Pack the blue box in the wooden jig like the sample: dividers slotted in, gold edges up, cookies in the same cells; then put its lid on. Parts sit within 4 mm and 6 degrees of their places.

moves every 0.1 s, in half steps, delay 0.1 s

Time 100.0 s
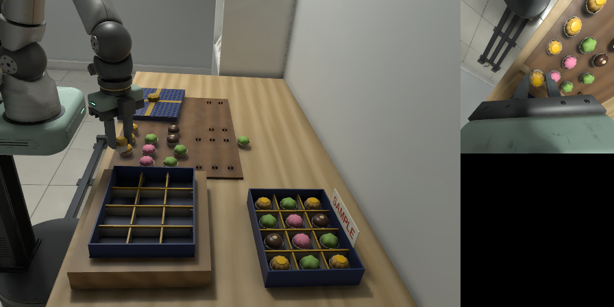C532 R446617430500600500564500577032e395504482

R521488397500500500500
R519498397
R521502397
R521500397
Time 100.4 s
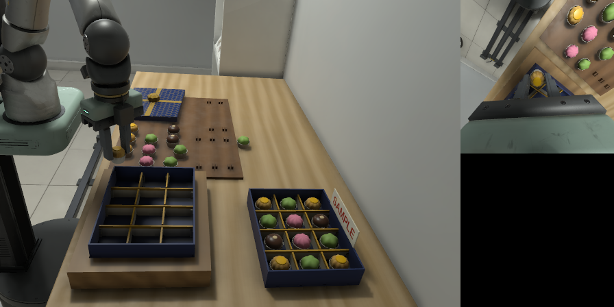C532 R450613405500600501564500577031e407512469

R519500397
R521502397
R520504395
R520506399499500498497
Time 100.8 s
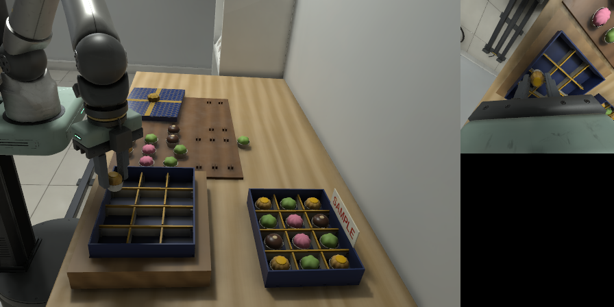C532 R455613382500600501564500577031e416524454

R518512411
R514522428498500501500
R507534458
R503542486
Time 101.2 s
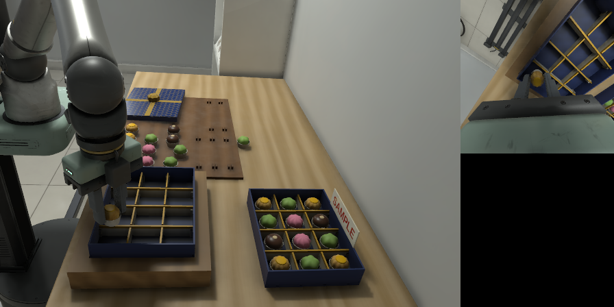C532 R458617364499600501564500577030e420535442

R500540500
R501536502
R500526500
R500518500
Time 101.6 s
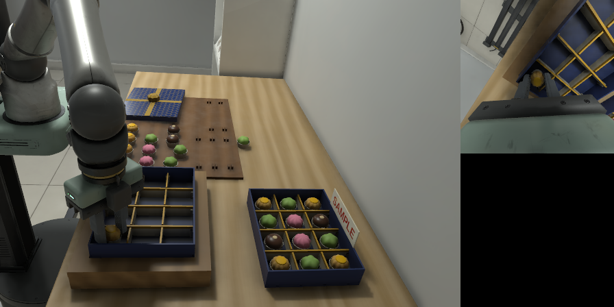C532 R459625364500600500564500577030e421538440

R500510500
hold
hold
R500500500500500500507
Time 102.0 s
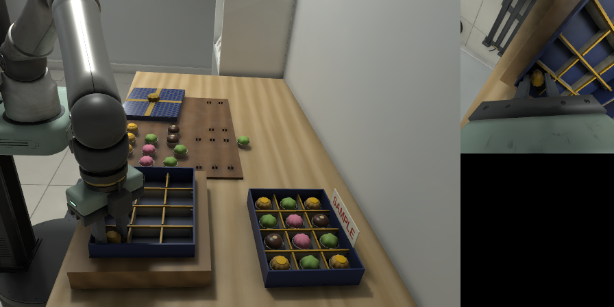C532 R459627364500600500564500577030e421538440

hold
hold
hold
R500498500
R500488500e502498506
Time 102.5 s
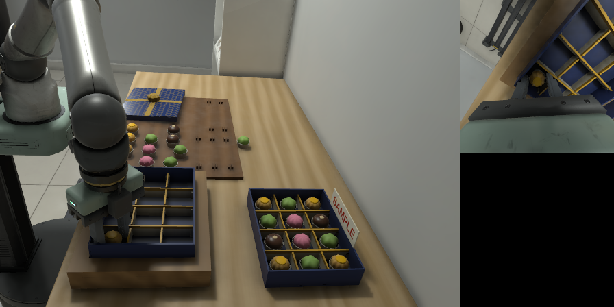C532 R459627364500600500564500577037e421538440

R501476502e501494508
R505462507e496486512
R508452514e496480517
R511458539
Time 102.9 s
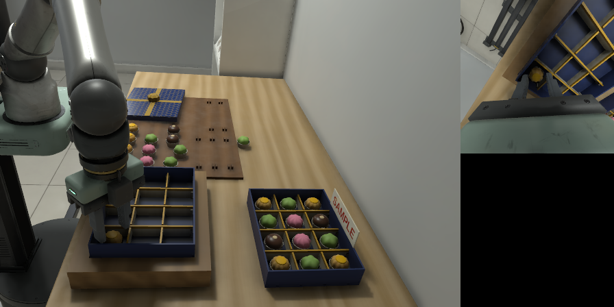C532 R459621365500600500564500577037e421536442

R513472566
R518484588
R518494594
R520498598
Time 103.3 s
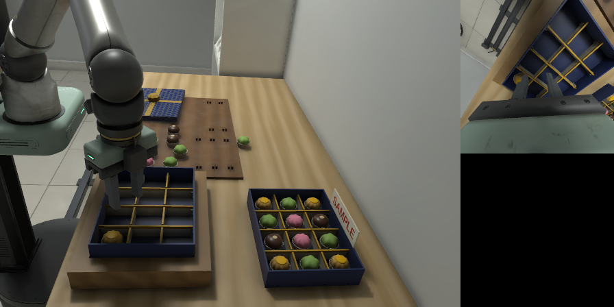C532 R463615383500600500564500577037e419525456

R520500598
R520500598
R518500598
R518500598
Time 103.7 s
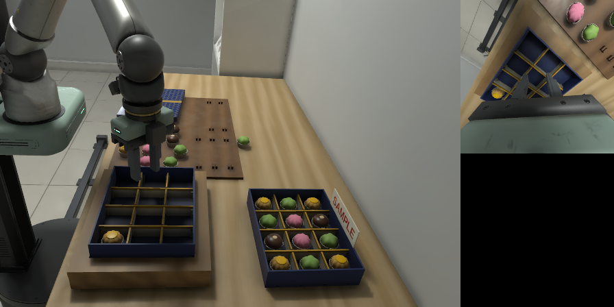C532 R467615405500600500564500577037e417518469

R520502598
R520506598
R519514596
R517528586
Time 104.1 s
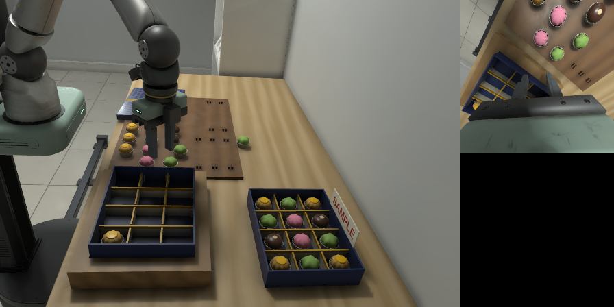C532 R472617426500600500564500577037e414513479

R514540572
R507544545
R504540520
R502524506
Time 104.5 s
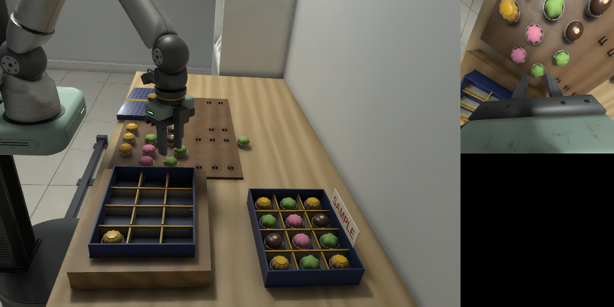C532 R474626437499600500564501577037e416514482

hold
hold
R500508500500500500508
R500518500
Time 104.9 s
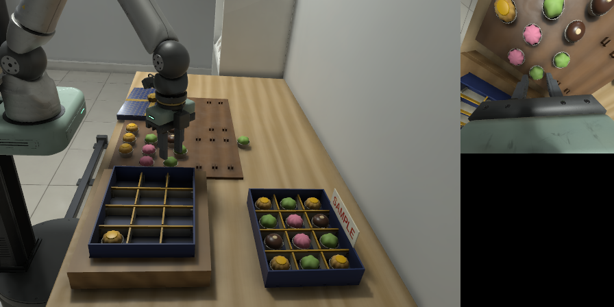C532 R474627437500600500564500577045e417515482

R500522500
R500520500
hold
hold
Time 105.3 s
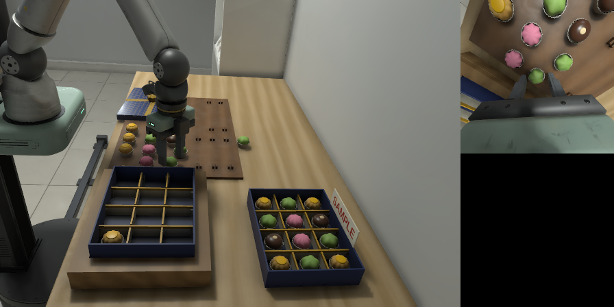C532 R474631437499600500564500577045e419516482

hold
R500500500500500500497
R500500500500500500496
R500500500500500500497
hold
